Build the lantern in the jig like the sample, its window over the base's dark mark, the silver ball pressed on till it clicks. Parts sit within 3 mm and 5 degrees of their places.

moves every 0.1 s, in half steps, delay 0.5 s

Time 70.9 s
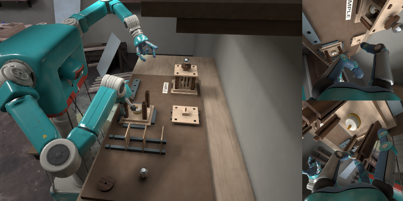C536 R471637434507573568401499511000t500494622i575500621m500506623r425500621e439618335 L497616501544573447576500565054t500533624i483500579m500467624r406500611e433563588

Rt500506497m500492496
Rt500499500m500499500
Rt500498500m500501500
Rt500497500m500503500
Rt500497499m500504499
Rt500492500i506500497m500509500r494500497
Rt500489500i511500494m500512500r489500494
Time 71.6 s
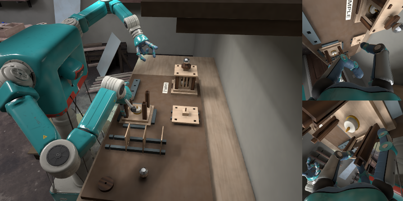C536 R471638434508574567401500511000t500494623i575500621m500506623r425500621e438619335 L497616501544573447576500565054t500533624i483500579m500467624r406500611e433563588

Ri515500491r485500491
Ri512500493r488500493
Ri508500495r492500495
Ri506500496r494500496
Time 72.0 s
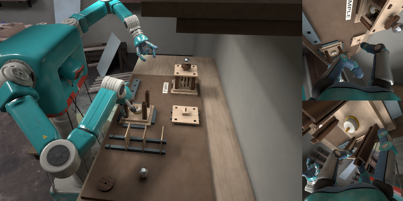C536 R471638434508574567401500511006t500490622i575500621m500509623r425500621e438619335 L497616501544573447576500565054t500533624i483500579m500467624r406500611e433563588

Ri505500496r495500496
R498482492
R496460480
R497440464
